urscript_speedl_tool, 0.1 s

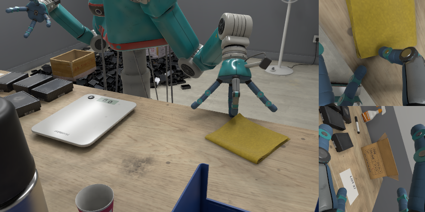R -489 191 1117, 0 10 -99, -92 -38 -4, 126, tips 0 -73 123, 72 0 123, 0 72 123, -72 0 123. L 171 341 629, -7 82 -57, -10 -57 -82, 29, tips 0 22 123, 95 0 110, 0 -21 123, -95 0 110. Camera 1263, -1 46 89, 100 3 0

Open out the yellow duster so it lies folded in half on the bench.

speedl(in_tool([0.000, 0.000, 0.000, 0.00, 0.00, 0.00]), a=5) # right
rq_move(0) # right
set_thumb([0.000, 0.000, 0.000]) # right
set_index([0.000, 0.000, 0.000]) # right
set_middle([0.000, 0.000, 0.000]) # right
set_ring([0.000, 0.000, 0.000]) # right
speedl(in_tool([0.029, 0.002, -0.019, 0.00, 0.00, 0.00]), a=5) # left
rq_move(192) # left
set_thumb([0.000, 0.000, 0.000]) # left
set_index([0.000, 0.000, 0.000]) # left
set_middle([0.000, 0.000, 0.000]) # left
set_ring([0.000, 0.000, 0.000]) # left
